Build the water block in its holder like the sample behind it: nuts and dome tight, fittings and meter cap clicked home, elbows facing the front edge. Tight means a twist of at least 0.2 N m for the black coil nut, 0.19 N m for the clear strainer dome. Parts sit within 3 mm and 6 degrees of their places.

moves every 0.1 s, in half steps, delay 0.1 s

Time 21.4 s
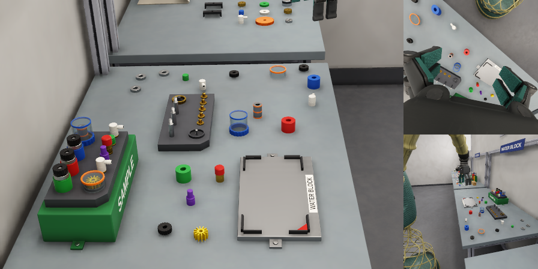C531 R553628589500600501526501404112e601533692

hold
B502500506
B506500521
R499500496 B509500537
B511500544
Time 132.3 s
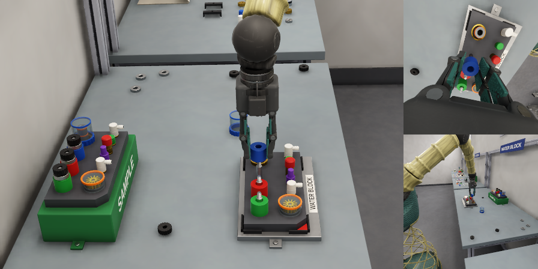C531 R518675527500600500600500493032e563545612

hold
hold
R502502500
R502508500
R502514500
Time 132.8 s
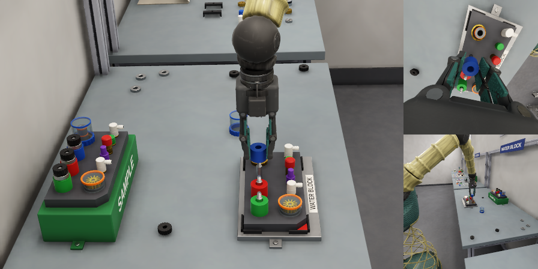C531 R518676527500600500600500493032e562546612

R502520500
R502526500
R500530500
R500532500
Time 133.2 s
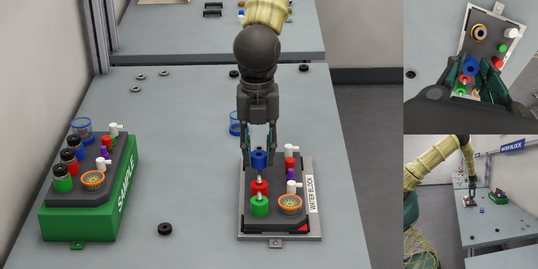C531 R518681527500600500600500493032e561548610

R500532500
R500530500
R502526500
R502518500
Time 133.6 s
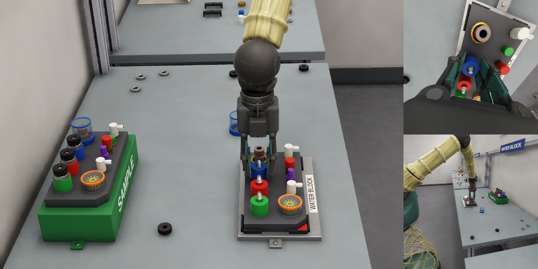C531 R518688527500600500600500493032e559551607

R500508500
R500506500
hold
hold
R500504500
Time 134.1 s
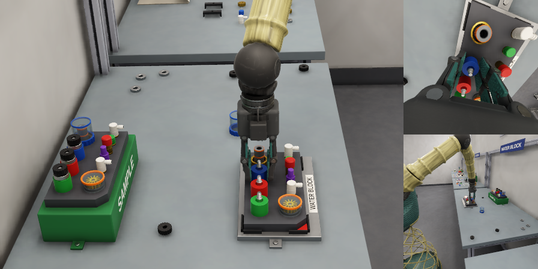C531 R518688527500600500600500493032e559552607

R500502500500500500510
R500502500500500500508
hold
R500498500
R500494500
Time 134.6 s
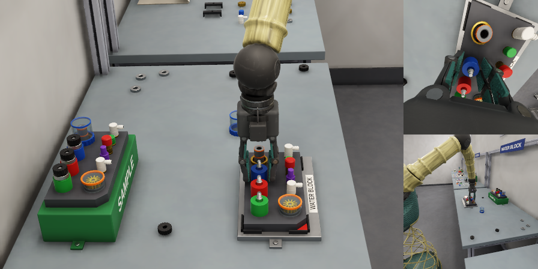C531 R518689527500600500600500493040e559552607

R500478500
R500456502e510480520
R496436507e514472531
R487426522e516468542
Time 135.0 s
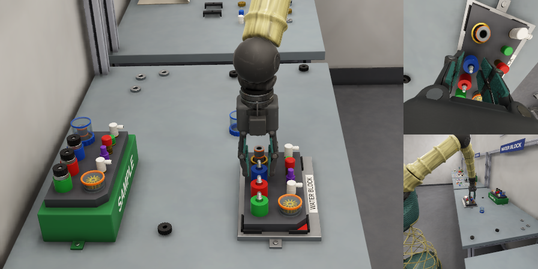C531 R517682527500600500600500493040e561548611

R467436553e510476563
R446456585e500490582
R434478605e495502589
R431488613e493510588
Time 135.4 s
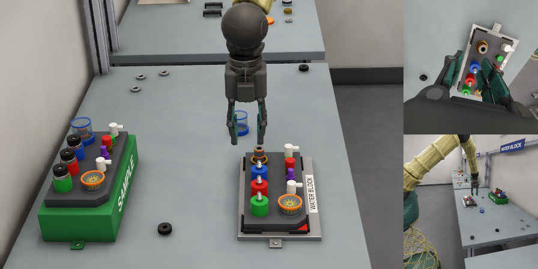C531 R509670541500600500600500493040e562545627

R431496613e491516584
R431500611502500502508e491520578
R433508611
R431510611
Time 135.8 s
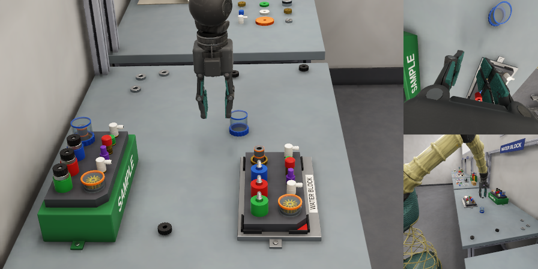C531 R494669566500600500600500493048e560549645

R431512611
R431512611e491536566
R431514611
R431516611
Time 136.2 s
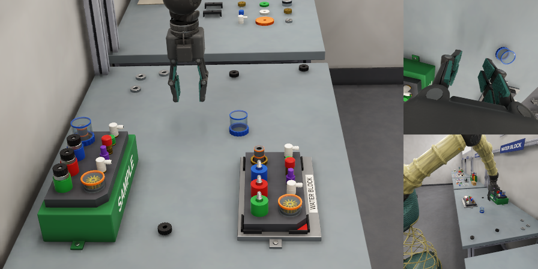C531 R478672591500600500600500493048e558557660

R433518609
R433520609e489546547
R431520609e487552544
R431524611
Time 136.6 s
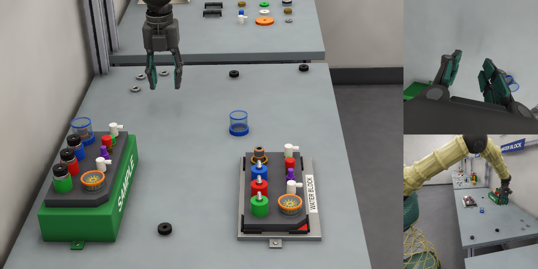C531 R463676615500600500600500493048e556567670

R431526609
R434526605
R440528596
R449528584e483556513
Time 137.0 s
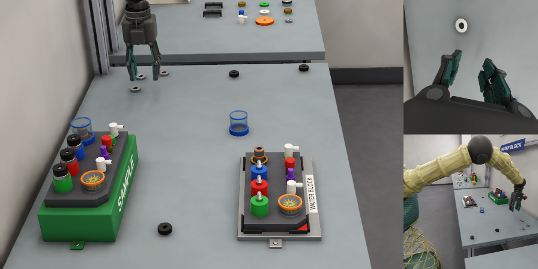C531 R448682639501600499600499493048e552578675

R462526558
R477522532
R491514513
R500510500
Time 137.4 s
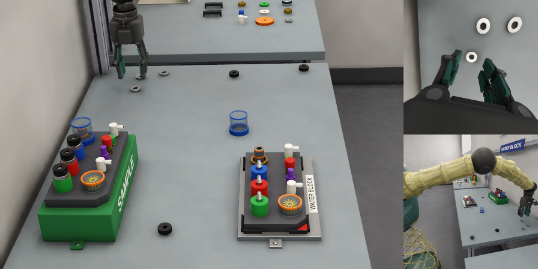C531 R441688651500600499600499493048e550586676

hold
R500502498
hold
hold
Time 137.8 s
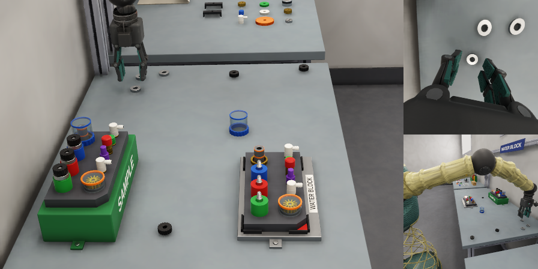C531 R441689651500600500600500493048e550586676

hold
hold
hold
R506508499500500500493
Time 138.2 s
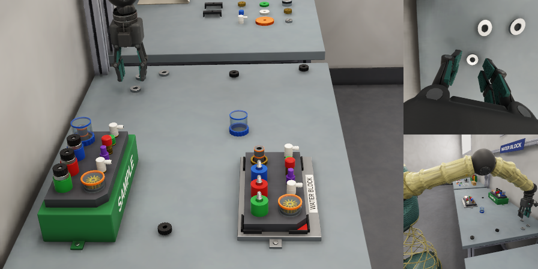C531 R441689650500600500600500493048e550586676

R511516498
R508526500
R504532499
R502532498
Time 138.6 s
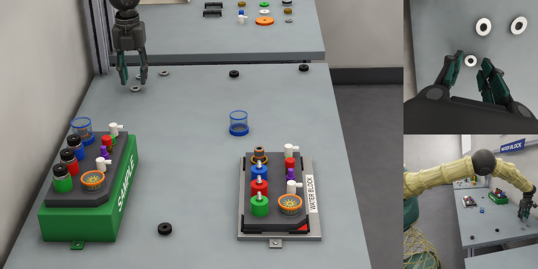C531 R442693651500600500600500493041e549588676

R500522498
R500510498
R502504498500498500483
hold
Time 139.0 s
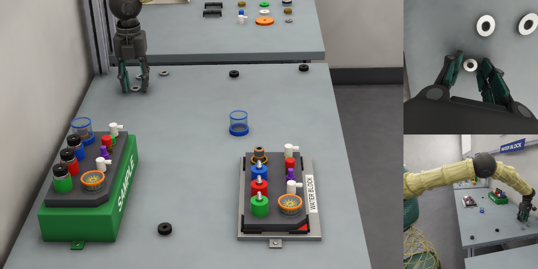C531 R442698650500600500600500493041e549590675

R500500500500498500500
hold
hold
R502500498500500500496
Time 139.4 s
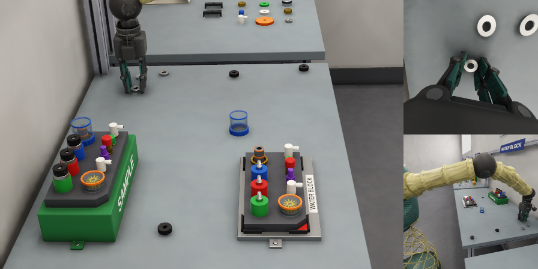C531 R442698650500600500600500495027e549590675

hold
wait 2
R507484485
R517468465
R532460433
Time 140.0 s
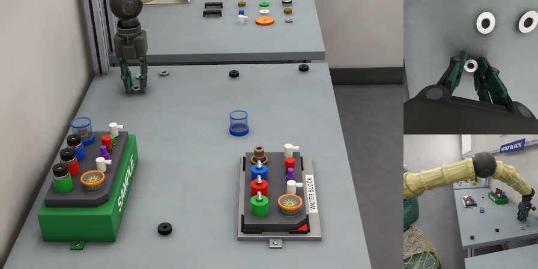C531 R444696647500600500600500495027e550587675

R545460405e511448484
R554464391e511448478
R555470389e508450469
R555476389e506454460
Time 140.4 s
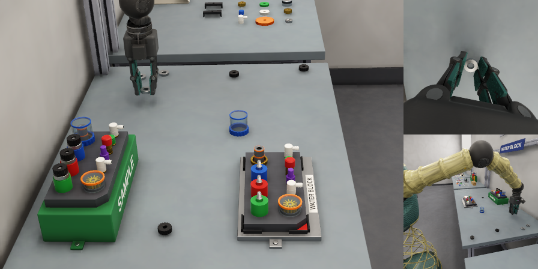C531 R456688622499600500600501495027e552575670

R555476389e505456456
R555476387e505460454
R557478387e504462450
R557480387e503466445
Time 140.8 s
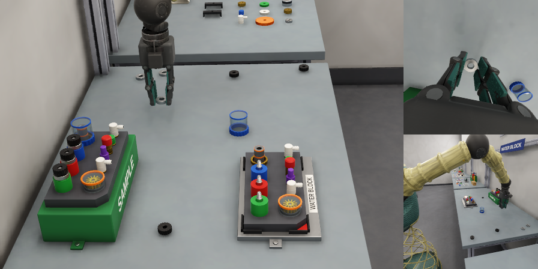C531 R467684601500600500600500495027e553566659

R555482387e503468442
R555482387e502470437
R555480387e505472436
R555482387e505474432
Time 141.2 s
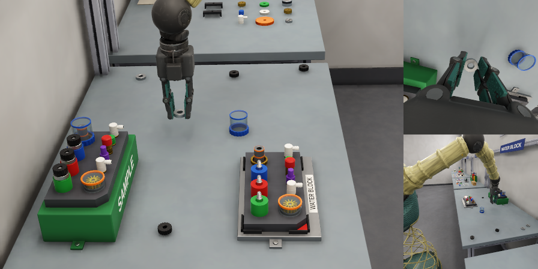C531 R479680576500600500600500495027e554559645

R555484387e506478430
R555484387e506480428
R557486389e507484426
R555486389500502500500e509486424
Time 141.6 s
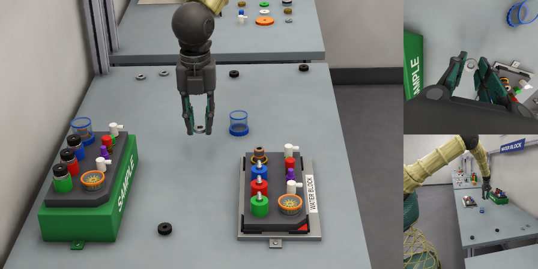C531 R491677552500600500600500495027e555554629

R555488389
R555490387
R555490387
R555490387e513500423
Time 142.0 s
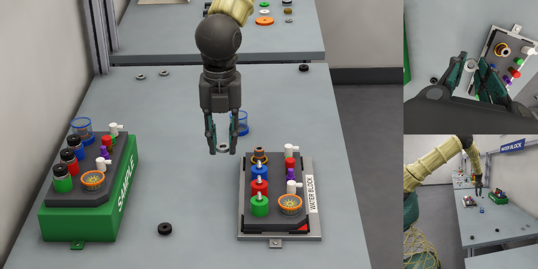C531 R503675527500600501600500494027e559552611

R554492391
R550498402
R541500414
R531506439498500500500
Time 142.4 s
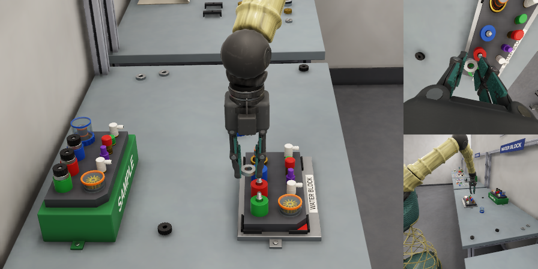C531 R514674505500600501600500494027e562552594

R518510463
R507512485
R503508496
R502504500
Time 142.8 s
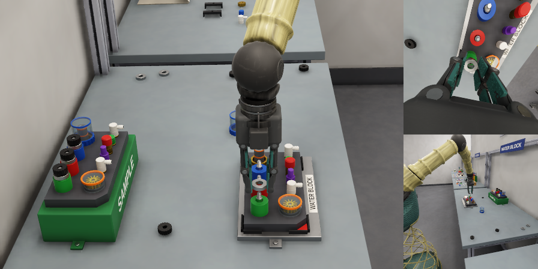C531 R516676500500600500600500494027e563554590

R500502500
hold
hold
hold
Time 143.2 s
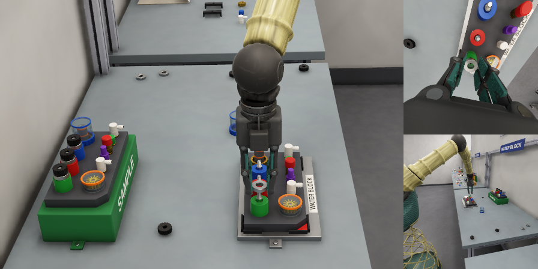C531 R516677500500600500600500494027e563554590

hold
R500504500
R498508500
R498514500
R500520500
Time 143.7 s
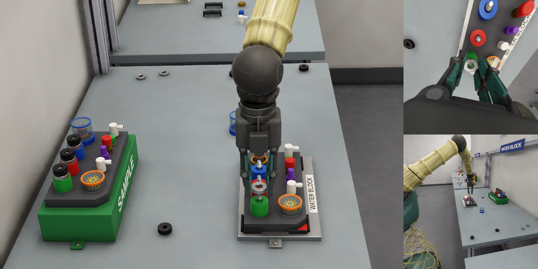C531 R516678500500600500600500494027e562555589

R502524500
R502526500
R500520500
R500510500
